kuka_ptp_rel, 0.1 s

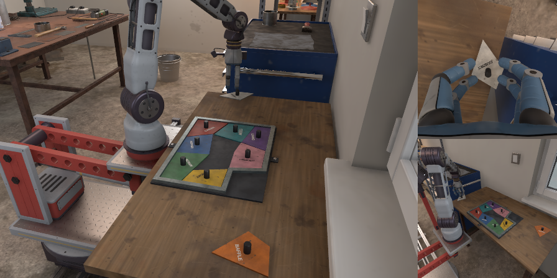R joints -48 4 120 0 56 -54, 588 296 857, -1 -1 -100, -20 98 -1, 40, tips 18 -28 147, 18 28 147, -18 28 146, -18 -28 146. Torso joints 187. Base. Camera 838 -994 1352, -23 83 -50, 97 26 0

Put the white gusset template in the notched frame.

GRIP(40.1)
